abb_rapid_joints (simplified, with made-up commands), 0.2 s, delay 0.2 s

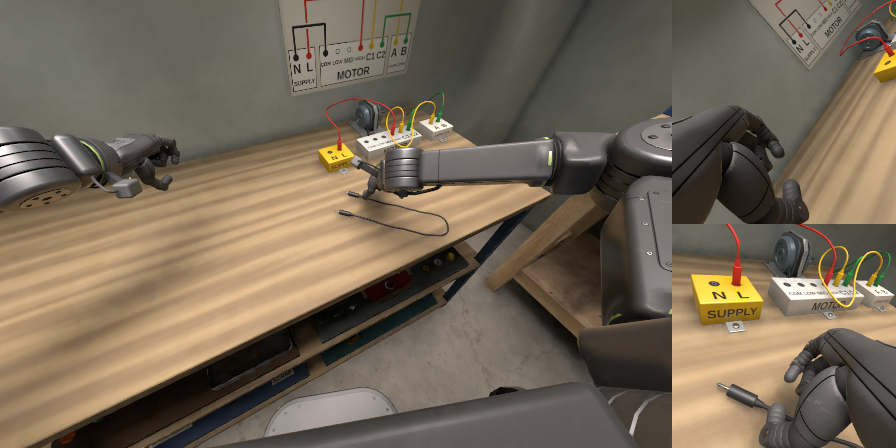R joints 100 46 -114 111 -135 60 -59, 578 -152 30, 20 35 -91, 87 -49 0, 13, tips 14 21 90, 14 58 91, 5 37 62, -8 34 55, -18 33 50. L joints 126 73 -120 126 53 -43 57, 531 238 166, 38 -10 -92, -89 24 -39, 14, tips 14 -21 90, 15 -58 92, 5 -37 63, -8 -33 55, -18 -33 50. Torso joints 585. Base. Head -8 50. Camera 130 -10 451, 64 -9 -77, -14 -99 0
T_ROB_R: MoveAbsJ [100.4,45.8,-113.9,111.2,-134.9,60.3,-59.0], v10, fine, tool0;
T_ROB_R: g_MoveTo 13.4;
T_ROB_R: Set_thumb [14.3,21.3,90.1];
T_ROB_R: Set_index [14.1,57.9,91.3];
T_ROB_R: Set_middle [5.2,36.7,62.2];
T_ROB_R: Set_ring [-8.3,34.1,55.1];
T_ROB_R: Set_little [-18.3,33.2,50.0];
T_ROB_L: MoveAbsJ [125.6,73.0,-120.3,126.2,53.2,-43.3,57.5], v10, fine, tool0;
T_ROB_L: g_MoveTo 13.6;
T_ROB_L: Set_thumb [14.1,-21.2,90.4];
T_ROB_L: Set_index [14.6,-57.9,91.8];
T_ROB_L: Set_middle [4.7,-36.9,62.5];
T_ROB_L: Set_ring [-8.4,-33.4,55.0];
T_ROB_L: Set_little [-18.1,-33.3,49.8];
Set_torso [584.9];
Set_base [0.0,0.0,0.0];
Set_head [-7.9,50.0];

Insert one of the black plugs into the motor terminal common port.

T_ROB_R: MoveAbsJ [98.2,40.8,-114.7,107.3,-136.7,59.5,-56.0], v100, fine, tool0;
T_ROB_R: g_MoveTo 8.0;
T_ROB_R: Set_thumb [14.3,24.1,89.5];
T_ROB_R: Set_index [14.2,54.5,90.7];
T_ROB_R: Set_middle [5.2,36.8,62.3];
T_ROB_R: Set_ring [-8.3,34.3,54.7];
T_ROB_R: Set_little [-18.2,33.2,50.1];
T_ROB_L: MoveAbsJ [125.6,73.0,-120.4,126.2,53.1,-43.2,57.5], v10, fine, tool0;
T_ROB_L: g_MoveTo 13.7;
T_ROB_L: Set_index [14.6,-57.9,91.9];
T_ROB_L: Set_middle [4.7,-37.0,62.7];
T_ROB_L: Set_little [-17.8,-33.3,49.3];
Set_base [0.1,-0.2,0.0];
